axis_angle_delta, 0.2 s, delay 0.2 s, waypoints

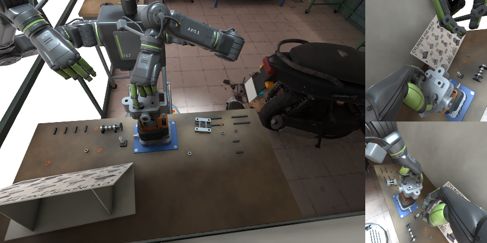R 422 -102 1141, -15 21 -97, 82 58 -1, 6, tips 15 37 124, 24 57 125, 6 57 126, -10 40 66, -22 40 59. L 466 61 1078, 3 3 -100, -90 43 -1, 47, tips 18 -10 125, 17 -100 124, 6 -45 63, -11 -43 56, -22 -42 51. Base. Camera 857 125 1498, -55 9 -83, 11 99 3

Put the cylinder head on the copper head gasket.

right position: 0.0 0.0 0.0; gripper: 0.5; thumb: 0.1 0.1 0.0; index: 0.1 0.0 0.1; middle: 0.0 -0.1 0.0; ring: 0.0 0.0 0.0; little: 0.0 0.0 0.0
left position: 0.0 0.0 -0.5; rotation: -0.65 -0.76 0.05 0.2; gripper: 3.3; thumb: 0.3 -4.7 -1.4; index: 0.2 5.8 -0.8; middle: 0.0 0.0 0.0; ring: 0.0 0.1 0.0; little: 0.1 0.1 0.1
base: 0.0 0.0 0.0
